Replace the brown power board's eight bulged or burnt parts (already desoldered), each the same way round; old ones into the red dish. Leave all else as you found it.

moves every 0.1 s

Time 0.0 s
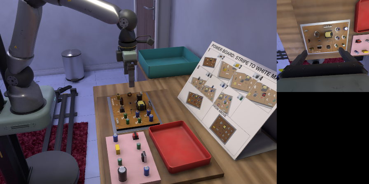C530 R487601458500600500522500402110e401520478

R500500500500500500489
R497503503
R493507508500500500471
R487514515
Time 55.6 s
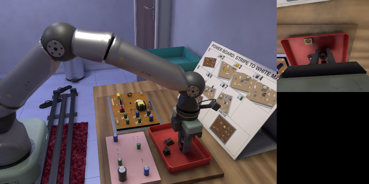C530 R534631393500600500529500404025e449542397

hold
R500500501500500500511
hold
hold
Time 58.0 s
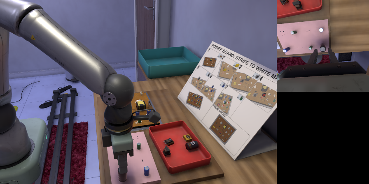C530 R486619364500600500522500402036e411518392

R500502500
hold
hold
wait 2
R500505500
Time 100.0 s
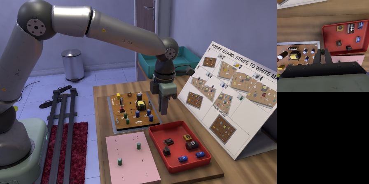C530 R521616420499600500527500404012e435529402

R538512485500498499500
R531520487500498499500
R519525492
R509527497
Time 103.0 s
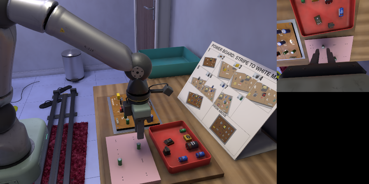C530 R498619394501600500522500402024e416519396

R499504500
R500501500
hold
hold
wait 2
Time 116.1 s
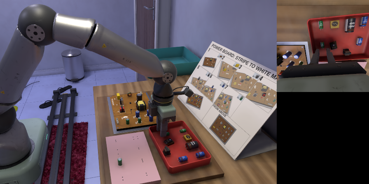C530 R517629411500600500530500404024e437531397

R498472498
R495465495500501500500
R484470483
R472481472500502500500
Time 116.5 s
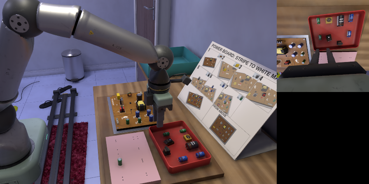C530 R512616405500600500528500404024e429526397

R465491465500503500500
R462498463500503501500
R462500462500502501500
R463500463500502500500
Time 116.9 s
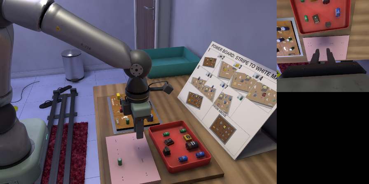C530 R495615389500600500525500403024e414519394

R465502465500503500500
R468505469
R479509479500501501500
R490512490
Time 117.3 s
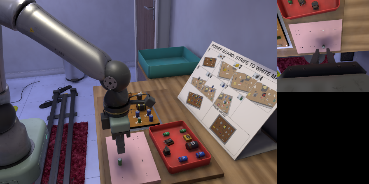C530 R484618377500600501522501402024e405516394

R497510497
R499504499
R500502500
hold
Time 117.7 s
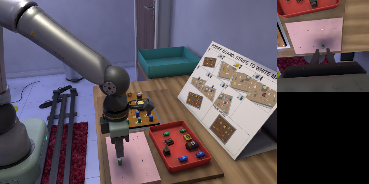C530 R483620377500600500522500402024e406516393

hold
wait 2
R500505500
R500511500
R500516500
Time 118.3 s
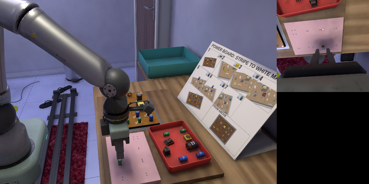C530 R483622377500600500522500402024e407517393

R500518500
R501517500
R500513500499499499500
R499509500
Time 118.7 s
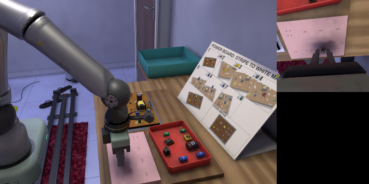C530 R483629377500600500523500403024e411518392

R500505500500500500500
R501503500
hold
hold
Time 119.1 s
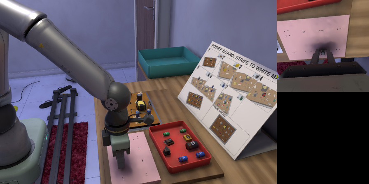C530 R483631377500600500523500403024e412518391

R500500500500500500487
hold
hold
hold
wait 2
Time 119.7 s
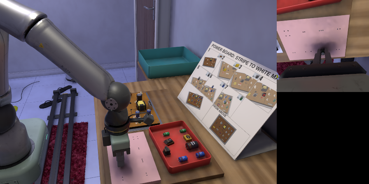C530 R483631377500600500523500403012e412518391

R500493500
R500485500
R500475501
R500469503
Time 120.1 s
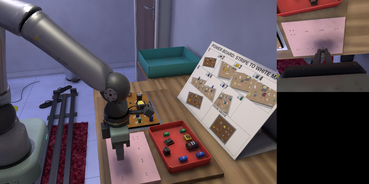C530 R483624377500600500523500403012e408517393

R500469515
R501474529
R501486540
R501496546
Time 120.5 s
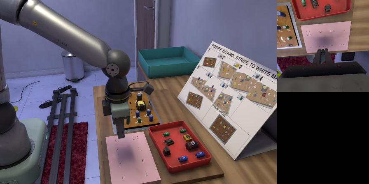C530 R483614391500600500523500403012e403515398

R501500548
R500500549
R500500549500501500500
R501500549
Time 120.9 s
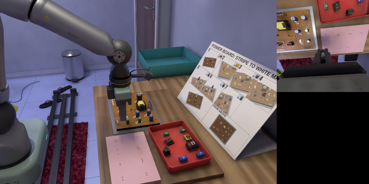C530 R484613413500600499522499402012e403515402

R501500548
R501501547501500500500e510502504
R501506543e513504503
R501511535e514505504
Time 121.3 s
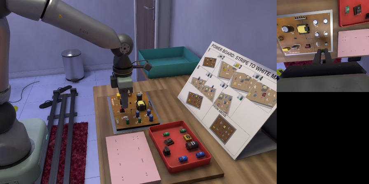C530 R484615433500600500522500402012e407516405

R500514522
R500513508
R500508501
R500502500
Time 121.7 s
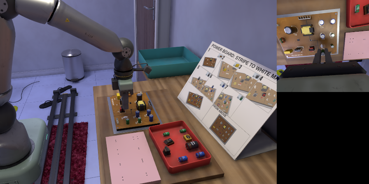C530 R484620437500600500522500402012e411517406

hold
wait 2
R500504500
R500509500
R501513500500499500500
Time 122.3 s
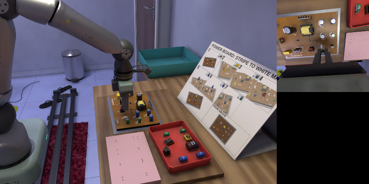C530 R484622437500600500522500402012e412517406

R501515500
R500514500
R499511500
R500507500
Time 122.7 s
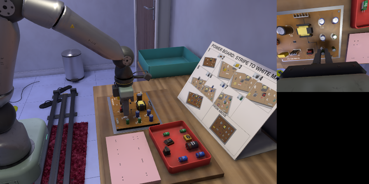C530 R484627437500600500522500403012e415519406

R501504500
R500502500
hold
hold
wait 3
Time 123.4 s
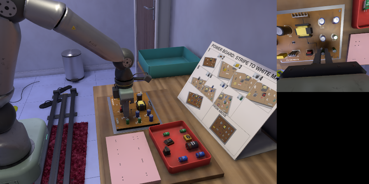C530 R484629437500600500522500403012e416519406

hold
R500501499
R499502499
R499503499
R500504500
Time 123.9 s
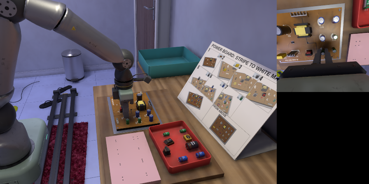C530 R484630437500600500522500403012e416519406

R500505500
R500504500
hold
R500501500
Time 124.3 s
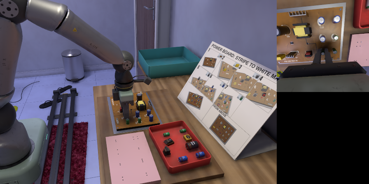C530 R484631437500600500522500403012e417519406

hold
hold
R500501500500500500512
hold
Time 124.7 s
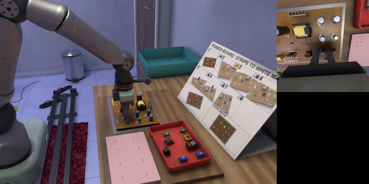C530 R484631437500600500522500403024e417520406

R500500500
hold
R500497500
R500490500
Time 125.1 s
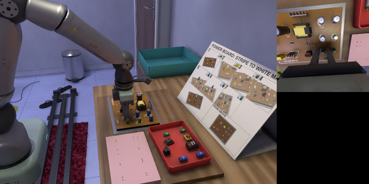C530 R484630437500600500522500403024e417519406

R500481500
R500470500
R497462503500500500516
R493459507
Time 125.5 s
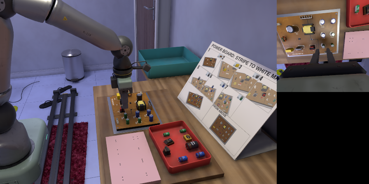C530 R483616438500600500522500403038e410517406

R488459513500500500540
R482460519500500500532
R480463522500500500535
R480466521
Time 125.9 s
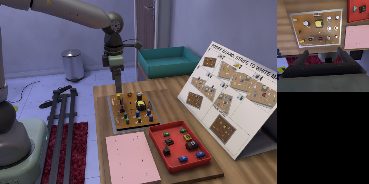C530 R476600445501600500522500403100e398513408

R483472518500500501510
R489481512
R494489507
R497496503
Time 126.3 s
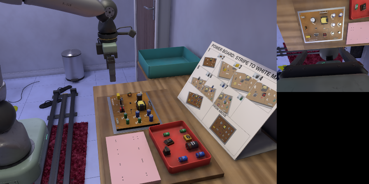C530 R470591451500600500522500403110e392513410

hold
hold
R500500500
hold
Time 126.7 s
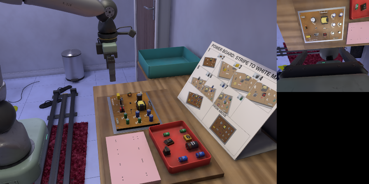C530 R470591451500600500522500403110e392513410

hold
hold
hold
hold
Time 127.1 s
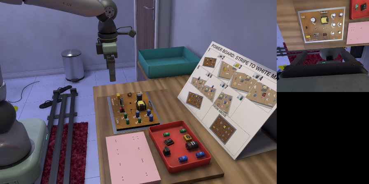C530 R470591451500600500522500403110e392513410

done
